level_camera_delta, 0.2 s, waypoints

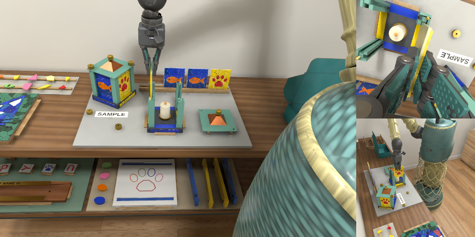R -63 417 764, -1 100 0, -100 -1 -6, 6. Camera 1512, 4 64 77, 100 -7 0

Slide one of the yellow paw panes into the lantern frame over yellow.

R500544500500500500494
